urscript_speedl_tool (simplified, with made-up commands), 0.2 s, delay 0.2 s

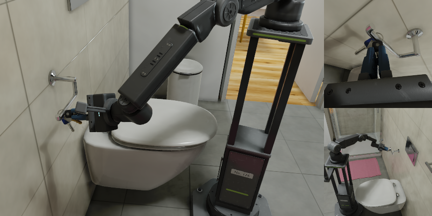R -201 412 647, -89 30 34, -12 -88 46, 7. Camera 668, 3 51 86, 100 -5 0

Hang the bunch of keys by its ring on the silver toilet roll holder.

speedl(in_tool([-0.019, -0.011, 0.003, -0.31, 0.18, 0.11]), a=5)
rq_move(255)
